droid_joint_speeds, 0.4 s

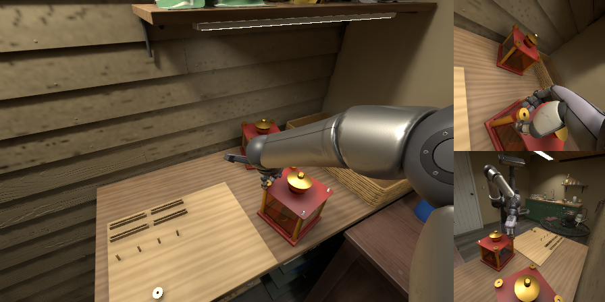R joints 147 9 21 102 -73 -45 98, 549 -131 159, -1 0 -100, 82 -58 -1, 22, tips 11 20 105, 20 56 106, 5 55 105, -8 35 48. Torso joints 737. Base. Camera 137 -3 593, 79 -2 -61, -2 -100 0

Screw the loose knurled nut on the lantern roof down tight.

[-0.27, 1.04, 0.45, -0.03, 0.14, 0.32, -2.46, 0.61, 0.001, -0.005, 0.000, 0.000, 0.008, 0.000, 0.000, 0.010, 0.000, 0.000, -0.002, 0.013, -0.002, 0.000, 0.000, 0.000]
